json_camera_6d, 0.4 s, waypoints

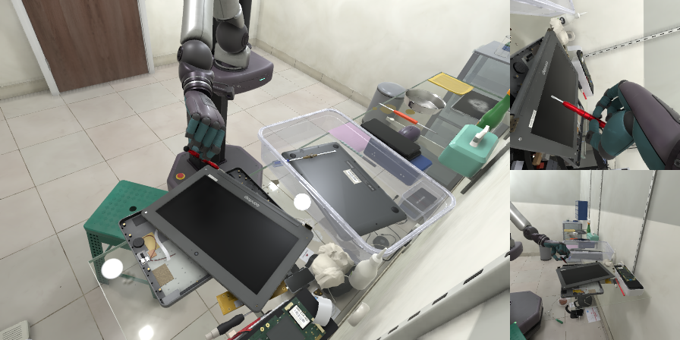R -119 -22 574, -34 94 6, 68 29 -68, 0, tips 18 36 107, 19 55 108, 6 45 63, -10 43 56, -22 42 51. Camera 503, 12 -71 -70
{"arm": {"position": [-0.119, -0.022, 0.574], "rotation": [0.653, 0.189, 0.733, 0.675, 0.293, -0.677], "gripper": 0.000, "thumb": [0.018, 0.036, 0.107], "index": [0.019, 0.055, 0.108], "middle": [0.006, 0.045, 0.063], "ring": [-0.010, 0.043, 0.056], "little": [-0.022, 0.042, 0.051]}}

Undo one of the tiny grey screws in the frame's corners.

{"arm": {"position": [-0.124, -0.014, 0.571], "rotation": [0.862, 0.174, 0.475, 0.393, 0.363, -0.845], "gripper": 0.000, "thumb": [0.019, 0.041, 0.105], "index": [0.020, 0.049, 0.104], "middle": [0.006, 0.045, 0.063], "ring": [-0.011, 0.044, 0.056], "little": [-0.022, 0.042, 0.052]}}
